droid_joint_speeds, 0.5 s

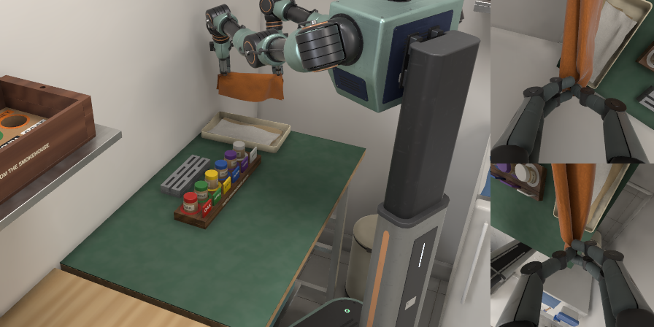R joints 61 -10 35 4 -113 46, 609 -117 254, -30 9 -95, 76 -58 -30, 0, tips 0 -4 142, 12 7 145, -12 4 144. L joints 63 -14 30 6 -80 -26, 722 37 254, 19 -24 -95, -77 57 -30, 0, tips 0 7 142, 12 -4 145, -12 -6 144. Torso joints 869. Base. Camera -840 1192 1106, 66 -53 -54, -62 -79 2

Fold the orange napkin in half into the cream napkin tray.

[-0.05, -0.03, 0.09, -0.11, -0.01, 0.35, 1.00, 0.000, 0.000, 0.000, 0.000, 0.000, 0.000, 0.000, 0.000, 0.000, -0.06, 0.00, 0.01, 0.18, 0.35, -0.40, 1.00, 0.000, 0.000, 0.000, 0.000, 0.000, 0.000, 0.000, 0.000, 0.000, 0.000, 0.000, 0.000, 0.000]
